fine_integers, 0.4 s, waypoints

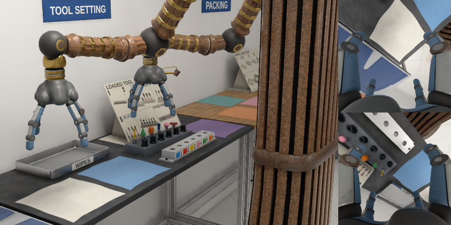R 496 34 206, 0 0 -100, 0 100 0, 195, tips 0 -110 179, 109 0 179, 0 109 179, -109 0 179. L 438 570 230, 0 0 -100, 0 -100 0, 195, tips 0 110 179, 110 0 179, 0 -110 179, -110 0 179. Base. Camera -651 1495 648, 57 -79 -24, -81 -58 0
49554,3352,20583,6,-31389,57,19540,0,-10958,17893,10936,2,17900,1,10938,17899,-10936,2,17900,43810,57043,23030,31370,4,-9,19540,0,10976,17883,10977,1,17882,-5,-10982,17879,-10983,2,17879,0,0,0

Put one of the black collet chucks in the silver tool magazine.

49570,3299,20583,2,-31405,5,19540,0,-10955,17894,10935,2,17900,1,10935,17901,-10935,2,17900,43834,56994,23054,31407,0,-18,19540,0,10976,17883,10977,1,17882,-5,-10982,17879,-10983,3,17879,-5,5,454
